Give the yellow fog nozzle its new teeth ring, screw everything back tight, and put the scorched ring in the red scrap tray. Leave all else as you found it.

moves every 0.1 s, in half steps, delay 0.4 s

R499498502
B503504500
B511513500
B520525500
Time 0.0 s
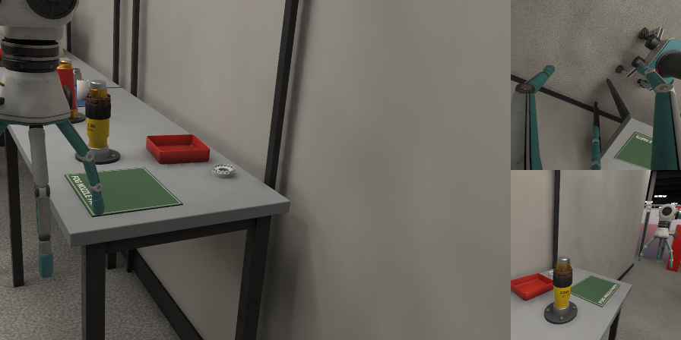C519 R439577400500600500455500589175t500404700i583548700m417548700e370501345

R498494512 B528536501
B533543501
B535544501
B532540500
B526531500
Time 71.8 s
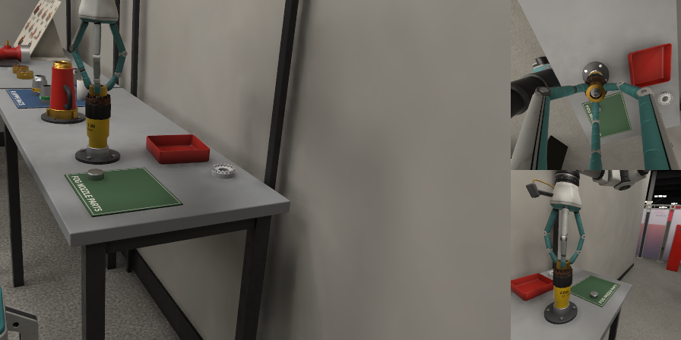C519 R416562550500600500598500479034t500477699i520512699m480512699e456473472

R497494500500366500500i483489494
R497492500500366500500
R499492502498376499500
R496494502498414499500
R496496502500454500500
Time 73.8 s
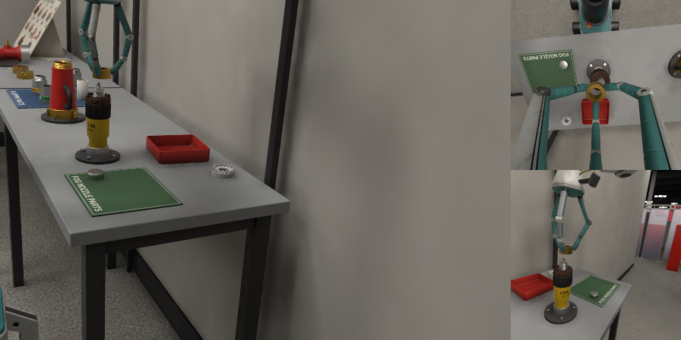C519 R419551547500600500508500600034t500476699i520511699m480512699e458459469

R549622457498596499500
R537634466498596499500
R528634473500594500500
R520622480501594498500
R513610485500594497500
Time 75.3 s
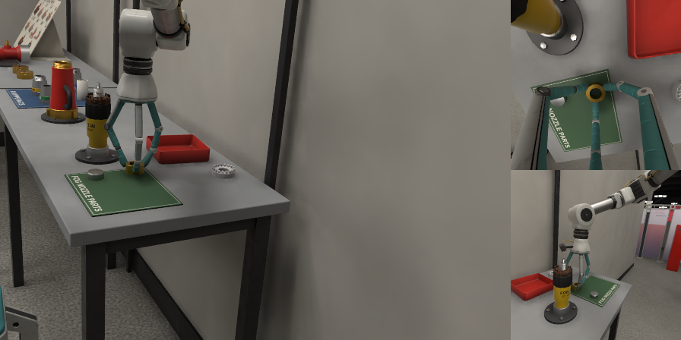C519 R443599526500600500598500479034t500476699i520511699m480512699e452485448

R497498503500502500500t500499500i499500500m499500500
Ri501500500
Rt500498500i501501500m499501500
R497498500t500498500i502501500m499501500
Rt500497500i503502500m498502500
Rt500491500i508505500m492504500
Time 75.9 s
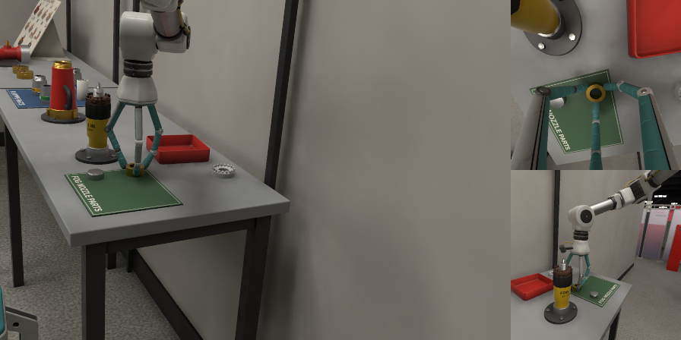C519 R443600526500600500597500477037t500475699i521512699m478513700e452485448

Ri508505500m492504500
Rt500494500
hold
R497486500t500496500i504502500m496502500
R497468500t500492500i507504500m493504500
R495440503
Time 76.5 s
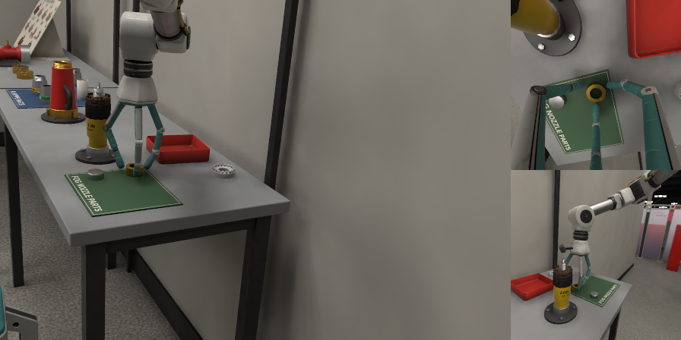C519 R443600526500600500597500477054t500466699i529516700m471517700e452486448

R492408506
R484380513i501501500
R479360519
R471352525
R461350530e515432510
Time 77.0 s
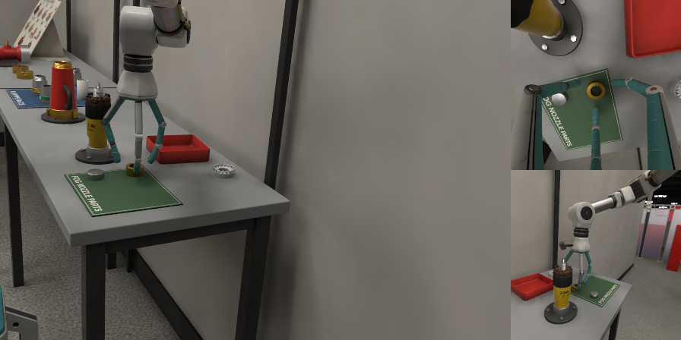C519 R443594526500600500597500477072t500457699i537521700m463521700e453482446

R451362540
R438386552
R425420565
R415454573
R415482573
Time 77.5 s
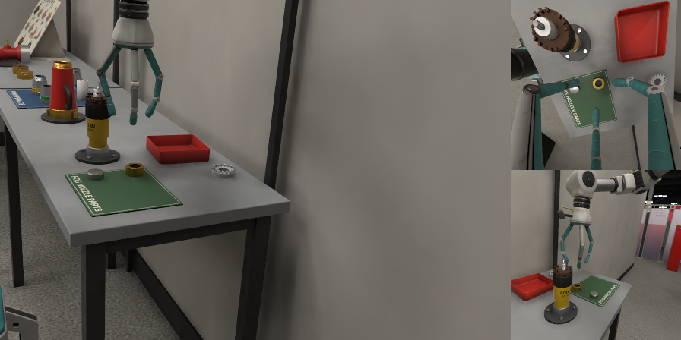C519 R439568530500600501597500477073t500457699i537522699m463522700e455471446

R422504565
R438526549
R459550533
R477566518
R489568507
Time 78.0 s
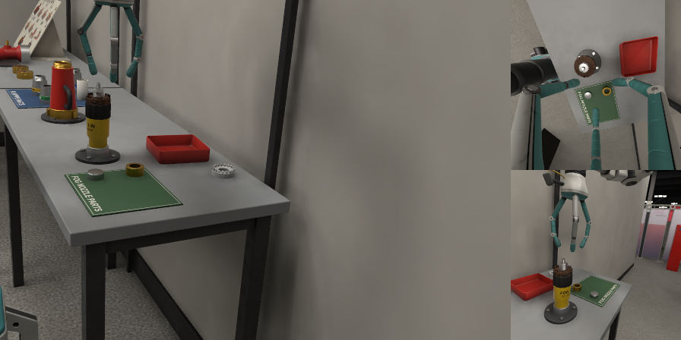C519 R424552543500600500597500477073t500457699i537522699m463522700e458466462

R495558503t500505500i496497500m504497500
R497544500
R497530500t500505500i496497500m505497500
Rt500505500i495498500m505497500
Rt500505500i495498500m505497500
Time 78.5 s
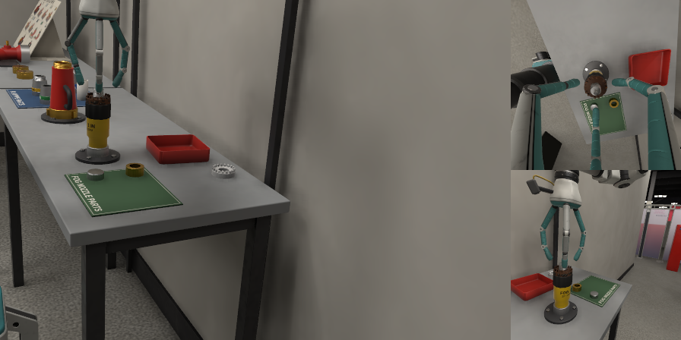C519 R416563550500600500597500477073t500457699i537522700m463522700e456474473

Rt500505500i495498500m505497500
Rt500505500i496497500m505497500
Rt500504500i496497500m505497500
Rt500499500i496497500m501500500
Rt500504499i494497498m507496498
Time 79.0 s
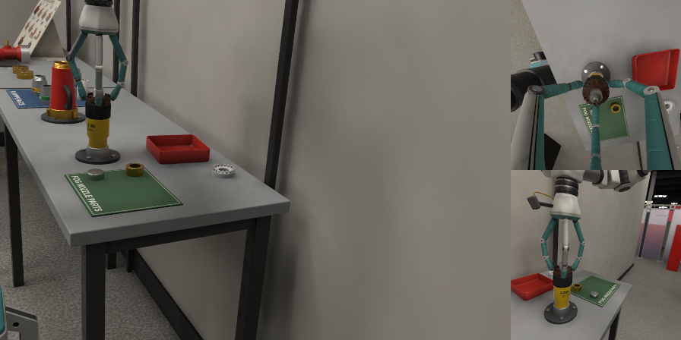C519 R416568550500600500597500477057t500465699i531518700m470517700e455476473

R497496500500502500500t500510498i487493497m513492496
R497486500t500516496i482491495m519489494
R497472500500500500500
R499452502t500514497i483490495
R500436503i483489495e507460498
R508428506
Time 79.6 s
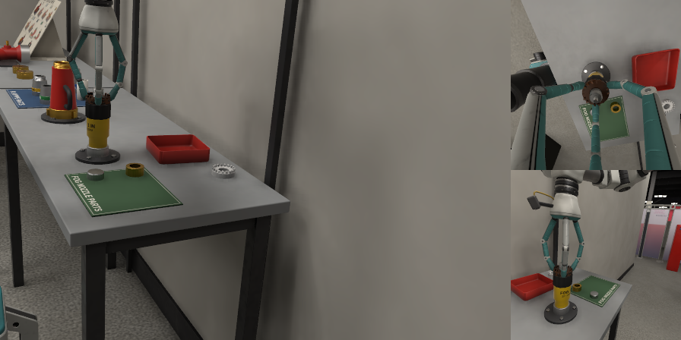C519 R416568550500600500597500477048t500469699i527515699m474515700e455476473

R521428510
R544446519
R569468529
R590492539
R603510545
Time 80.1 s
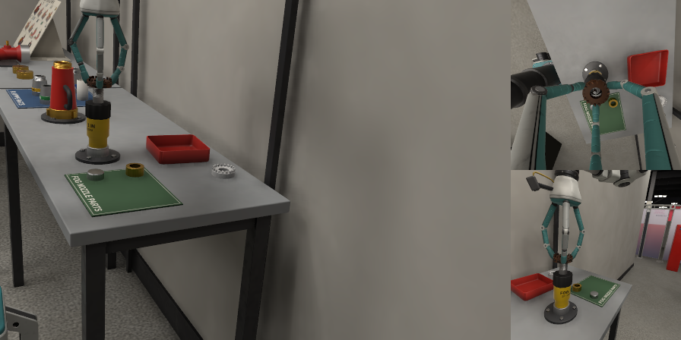C519 R417557550500600500597500477048t500470699i526516699m474515699e457470473

R602542544
R594574540
R585602535
R580614533
R572612529
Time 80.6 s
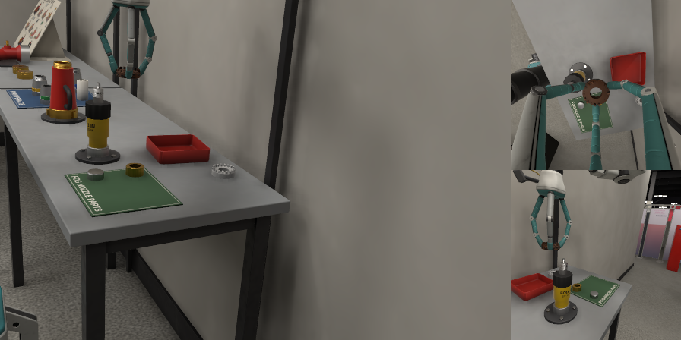C519 R435554558499600500597501477048t500470699i526516699m474515699e457467473

R563602527
R552584522
R541570519
R532552514
R522536511
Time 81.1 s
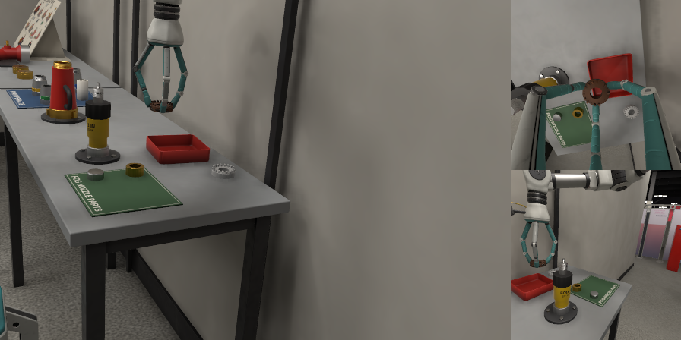C519 R451575564499600499597501477048t500470699i526516699m474515699e455477478

R512520505
hold
R499500502
R499498502501500498500
hold
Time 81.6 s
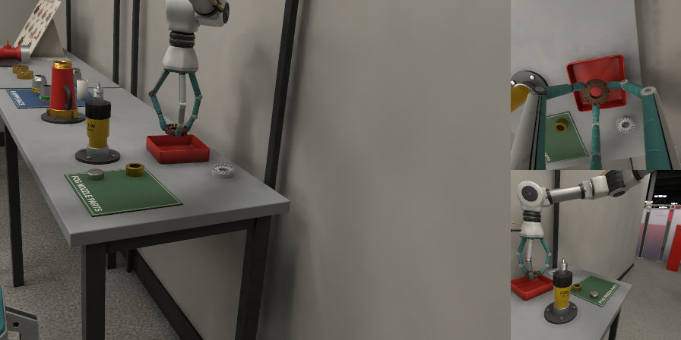C519 R460588568499600500597501477048t500470699i526516699m474515699e451484484

hold
R497510503
R499526504
R499540504
R500544503
R500542500
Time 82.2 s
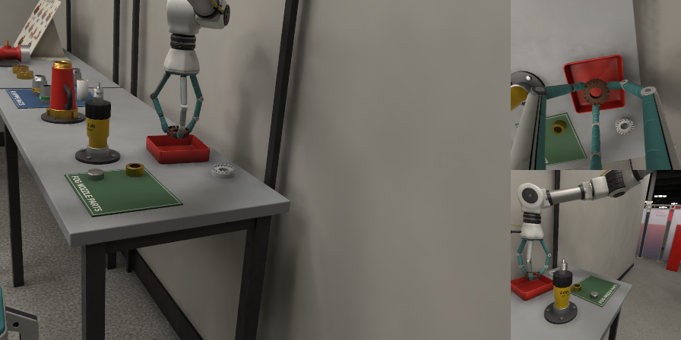C519 R460589568500600500597500477048t500470699i526516699m474515699e451485484

R499536502
R497530500
R499522502
hold
hold
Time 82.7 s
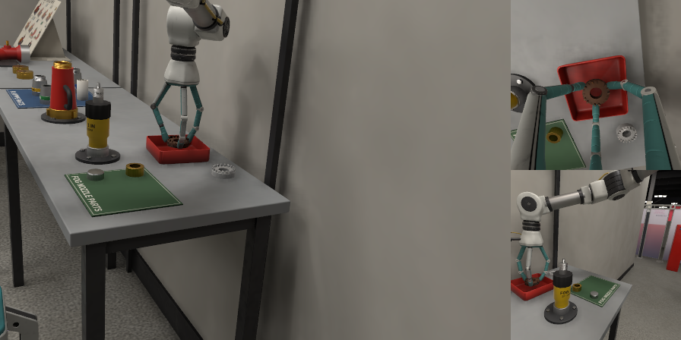C519 R461596568500600500597500477048t500470699i526516699m474515699e449489486

R497500500
Rt500512497m517488494
hold
hold
Rt500507499i491495498m509494498
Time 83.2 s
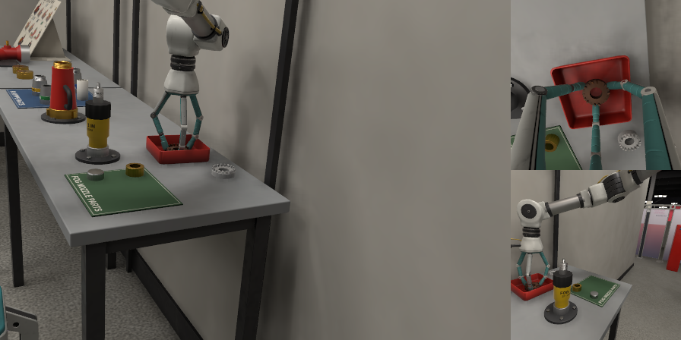C519 R461601569500600500597500477048t500470699i526516699m474515699e448492488

R497498500500502500500t500501500i500501500m500501500
Rt500499500i501501500m499501500
Rt500499500i502501500m499501500
Rt500498500m499501500
Rt500498500i502501500m498501500
Rt500497500i502501500m497501500
Ri503501500m497502500
R497488500i502501500
R498470499
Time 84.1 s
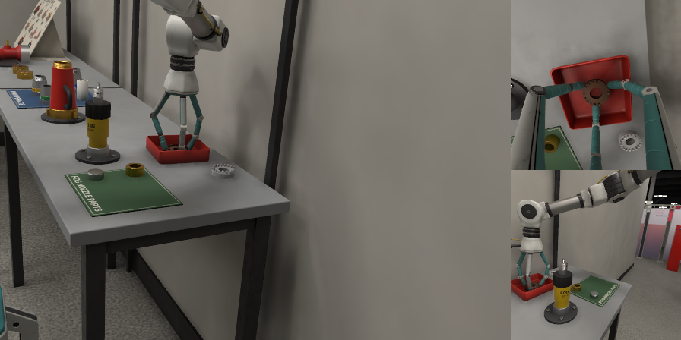C519 R461601568500600500597500476054t500467699i529517699m472517699e448492488

R505452494t500499500
R516438484
R535438467t500494501i505503500m495503500
R562450445t500493501i506503500m494503500
R583464426i505503500
R596472414
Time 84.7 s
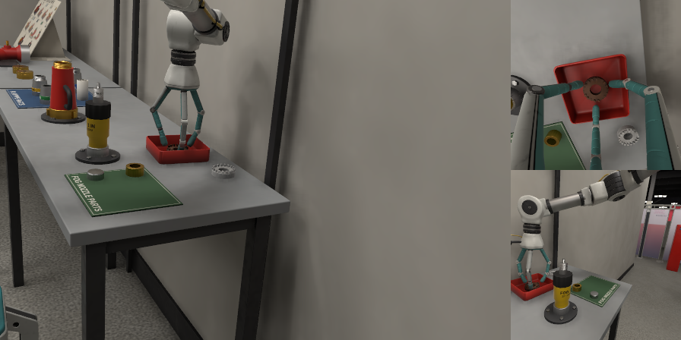C519 R462595567500600501597500476060t500464699i532518699m469518699e450488485

R596478414m499501500
R591480420
R577490434498500499500
R561504446
R541518464
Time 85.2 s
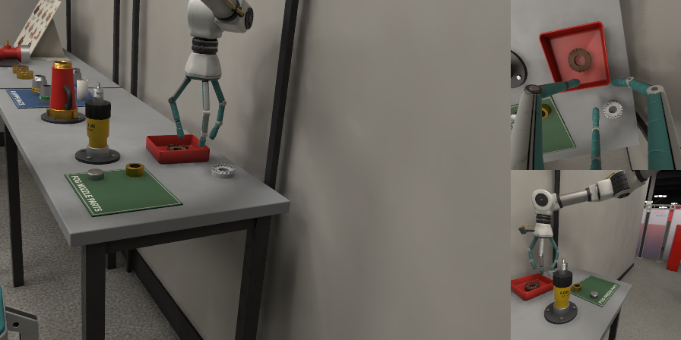C519 R478587553500600501597500476073t500457700i537521699m463521699e454483472

R524526478
R509522489
R500514497
hold
hold
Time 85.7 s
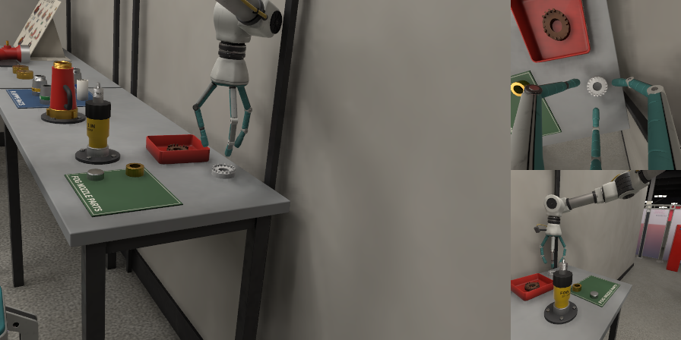C519 R491588542500600500597500476073t500457700i537522699m463522699e454483467

hold
R496514502
R496532502
R494546500
R496548502t500503500i498499500m502498500
R496542502t500505500i496498500m504497500
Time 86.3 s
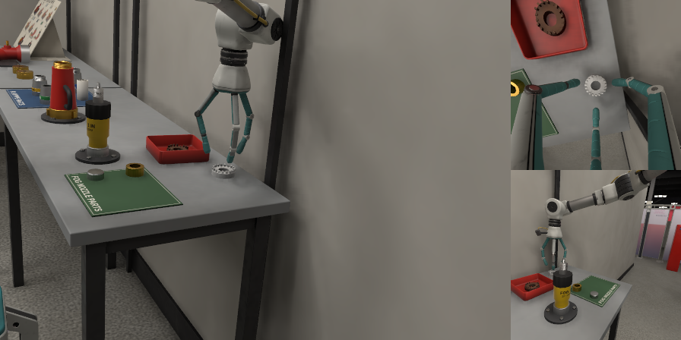C519 R492591541500600500597500476073t500457700i537522699m463522699e454485467

R497530500t500502500i498499500m502499500
R497518500t500507499i491495499m508495499
Rt500502500i498499500m502499500
Rt500507499i492495499m508496499
Rt500498500i503501500m498502500
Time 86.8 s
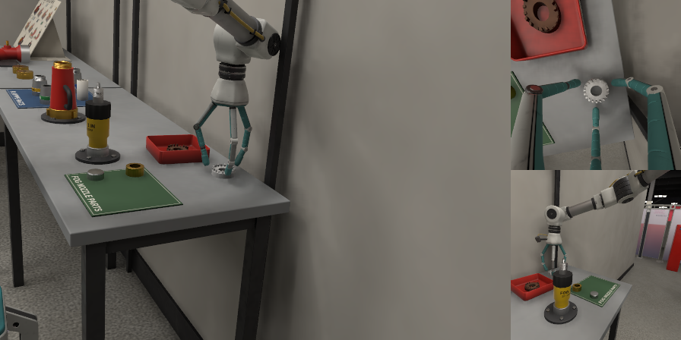C519 R491599542500600500597500476069t500460700i536521699m465520699e452489470

hold
Rm496502501
Rt500503501i497499501m502498501
Rt500505500
Rt500505500m504497500
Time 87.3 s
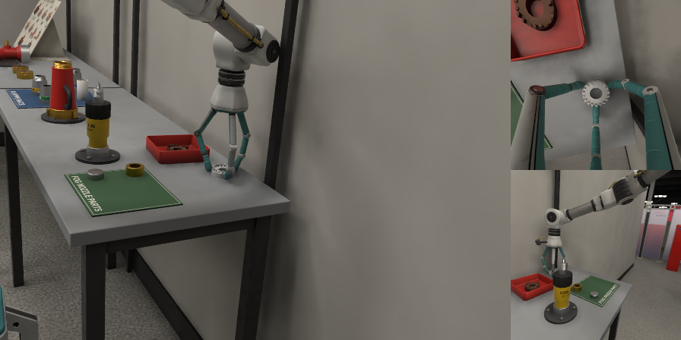C519 R491602542500600500597500476054t500466699i529516699m471517699e451491471

Rt500506500i495497500m505497500
Rt500505500i495497500
Rt500501500i499499500m501500500
Rt500505498i493495498m508496498
Rt500511497i486492496m515491496
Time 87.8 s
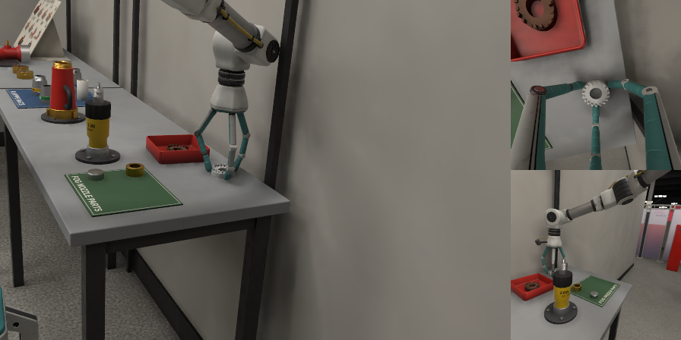C519 R491602542500600500597500476053t500468700i529517700m471516700e451491471

R497494500t500515496i481489494m519489494
R497476500
R492454501
R475428502
R449410504m518489495
R417398509
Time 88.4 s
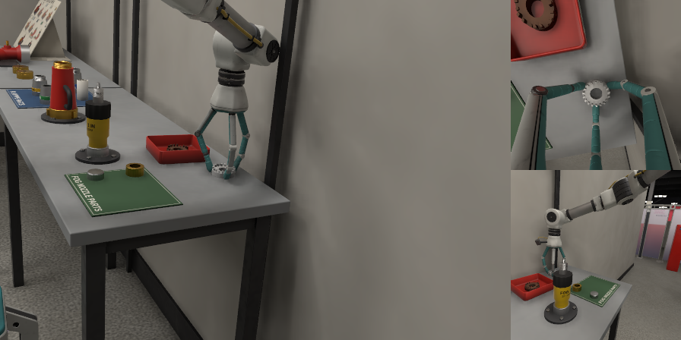C519 R491601542500600500597500476048t500470699i527516699m473516699e451490471

R390396512e516442456
R373398514e514444465
R367398516
R363400513
R365400515
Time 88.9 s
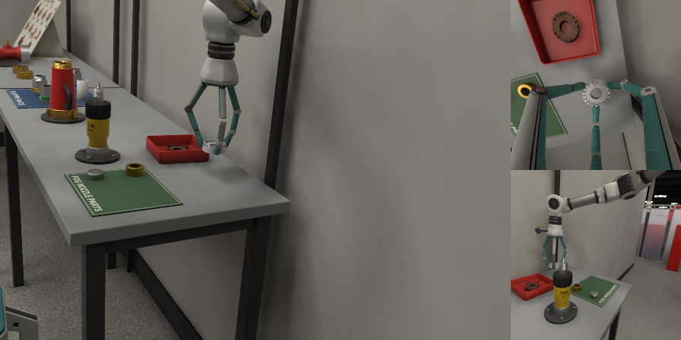C519 R480584543501600500597499476048t500470699i527516699m473515699e455480462

R365400515
R364404516
R362420515
R362442515
R368468514
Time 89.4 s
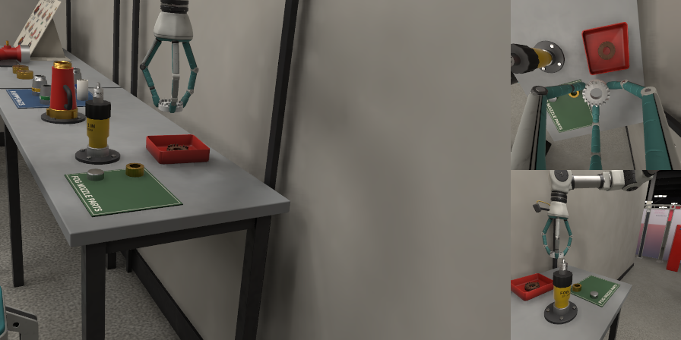C519 R455565546501600501597499476048t500470699i527516699m473515699e457472459

R381488515
R404510511
R428526508
R455534504
R475532502e498514506
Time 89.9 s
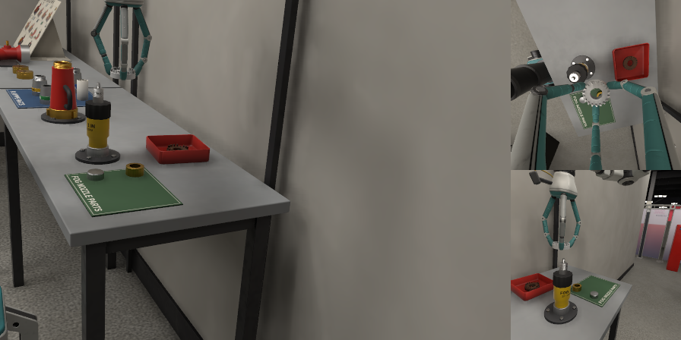C519 R427552549501600500597499476048t500470699i527516699m473515699e458466465

R489522501
hold
hold
hold
hold
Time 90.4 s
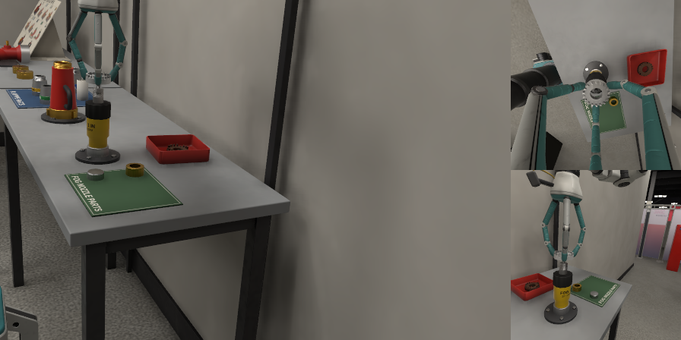C519 R415558550500600500597500476048t500470699i527516699m473515699e456470473

R499500502
R500504503
R500508503
R499510502
R497510500
R497512500
R497512500
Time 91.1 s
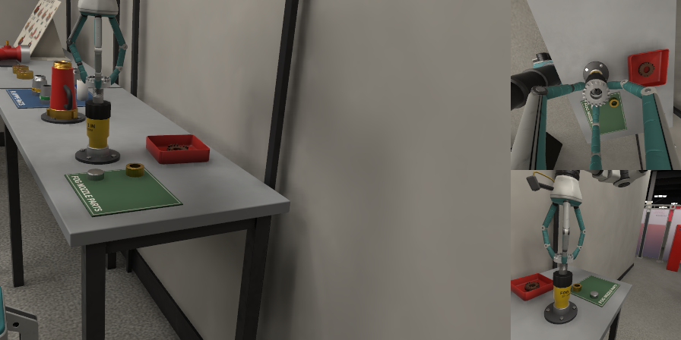C519 R416559550500600500597500476048t500470699i527516699m473515699e456471473

R499512502
R499510502
R497512500
R497512500
R497512500
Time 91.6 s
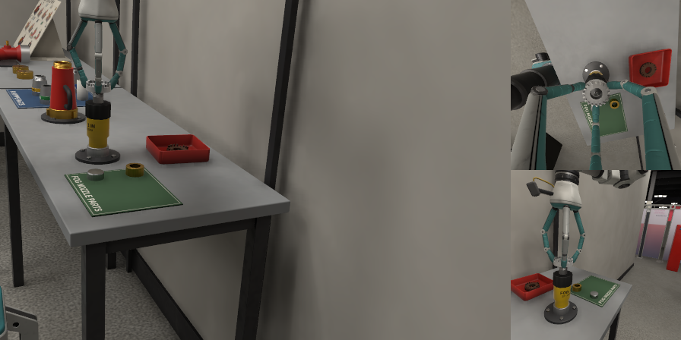C519 R416562550500600500597500476048t500470699i527516699m473515699e456472473

R497512500
R497512500
R497512500
R497510503
R497510503
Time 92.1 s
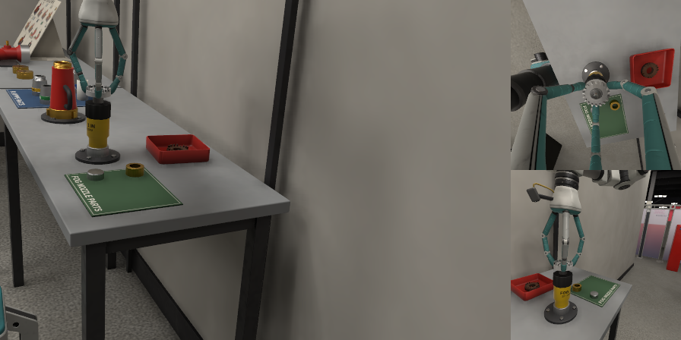C519 R416564550500600500597500476048t500470699i526516699m473515699e456474473

R499510502
R497508500
hold
R497502500
hold
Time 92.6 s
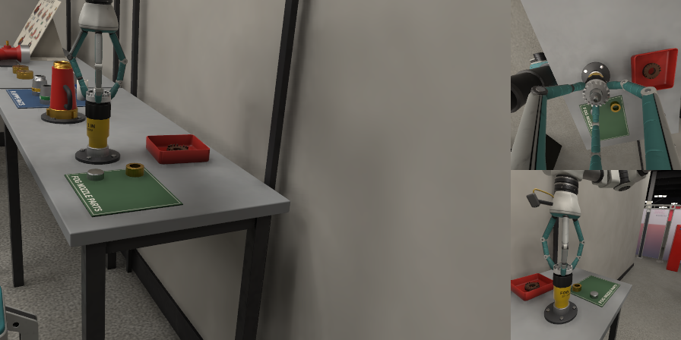C519 R416567550500600500597500476048t500470699i526516699m473515699e455475473

hold
hold
Rt500506499i491495498m509494498
R497498500500502500500t500501500i500500501m500500501
Rt500499500i501500500m499501500
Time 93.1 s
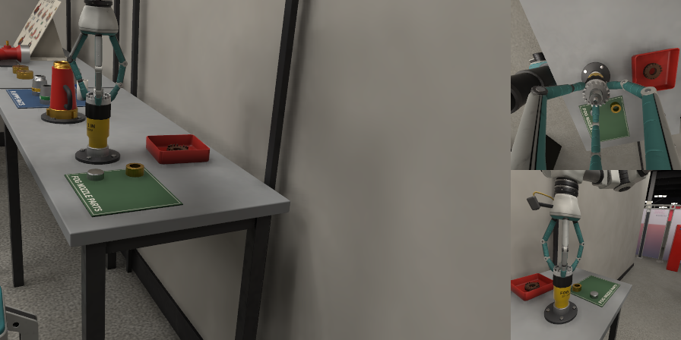C519 R416568550500600500597500476048t500470699i526516699m473515699e455476473

Rt500499500i501501500m499501500
Rt500498499i501501499m498501499
Rt500497500i502501500
Rt500492500i506503500m494503500
Ri506503500
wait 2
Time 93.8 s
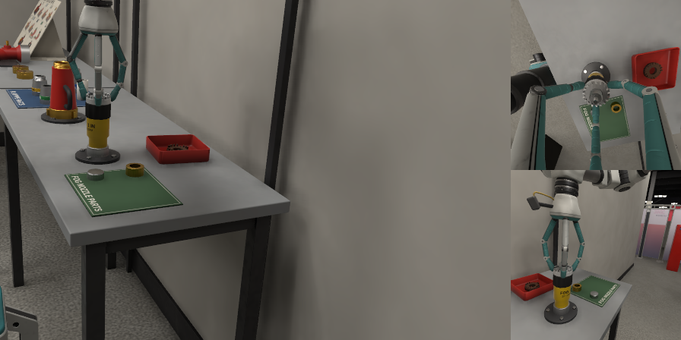C519 R416568550500600500597500475054t500468699i529517699m471517699e455476473

R499480502500504500500
R499458502500508500500t500502501i497498500m503499500
R499432502500514500500t500502500m504498499
R503418497500520500500t500507499i491494498m510495498
R517424483500524500500t500501500i499499500m501499500
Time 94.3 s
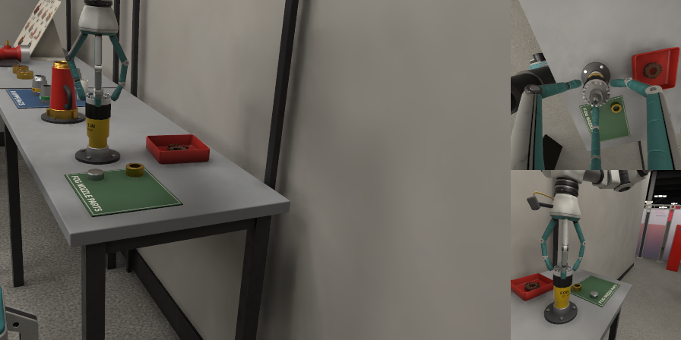C519 R416568550500600500597500475067t500460699i535520700m465520700e455476473

R535440467500526500500t500506499i493496499m506496499
R562464442500526500500t500499501i503502501m496502501
R580486426500526500500
R585520420498526499500
R581552425498526499500
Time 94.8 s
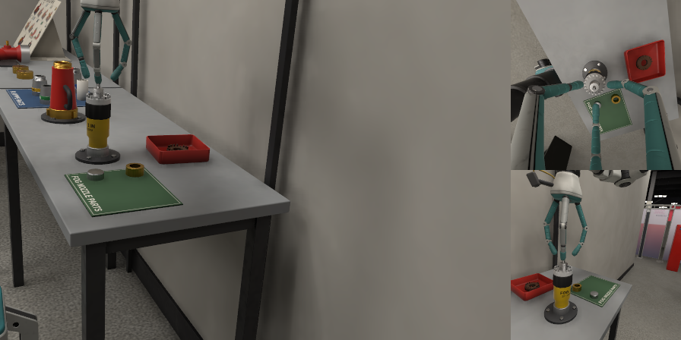C519 R418554548500600500592500462054t500465699i529516699m472516699e457469469

R567590439498526499500
R553612453500526500500e484542447
R539620463500526500500
R529614472500526500500
R520598480498526499500
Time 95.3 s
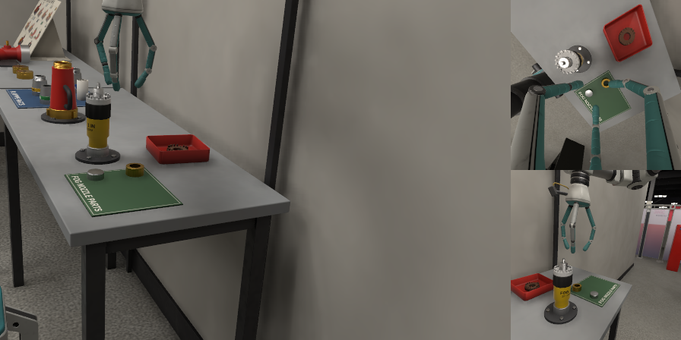C519 R435559533500600500583500445059t500464700i531518699m469518699e456470448

R512582486500526497500
R505560494500522497500
R501544498501516498500
R500524500
hold
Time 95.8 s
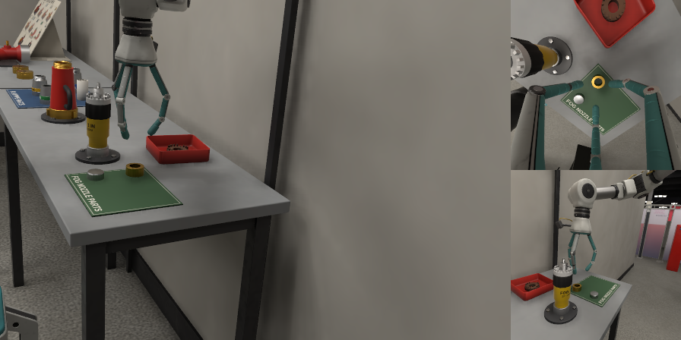C519 R442582526500600500571500430059t500464700i531518699m469518699e453479444

hold
hold
R497516500
R499534502
R499548502
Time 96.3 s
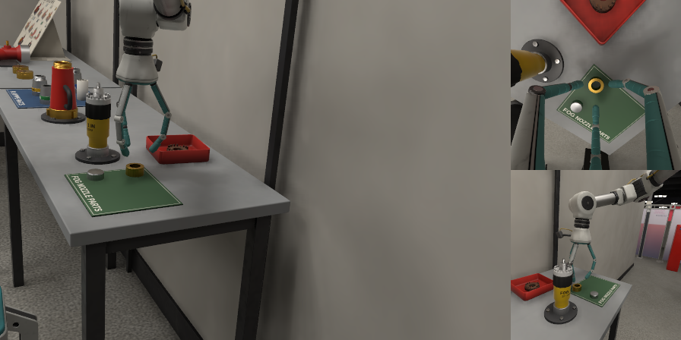C519 R443588526500600500566500425059t500464700i531518699m469518699e452483444

R500550503t500503500i498499500m502499500
R497542503t500505500i496498500m504498500
R497532500i496498500m504498500
R497518500t500503499
Rt500507498i491495498m508495498
Rt500501500i499499500m501499500
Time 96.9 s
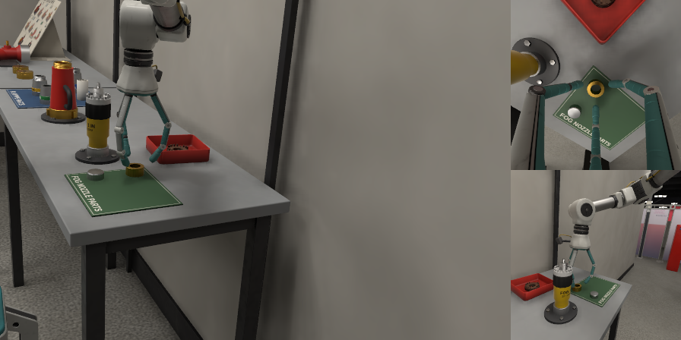C519 R443596526500600500566500425056t500466700i530517699m469517699e451487446

Rt500498501
Ri504502501
hold
Rt500505500i496498500m504498500
hold
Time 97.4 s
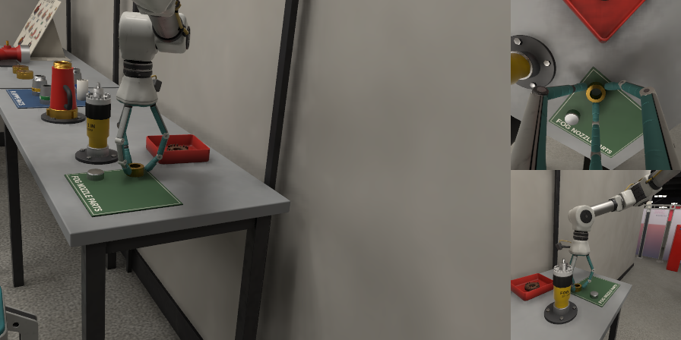C519 R443600526500600500566500425042t500472699i524513699m476514699e451488446

Rt500505500i496498500m504498500
Rt500505500i496498500m504498500
Rt500505500i496498500m504498500
Rt500502500i498499500m502499500
Rt500507497i492495497m508495497
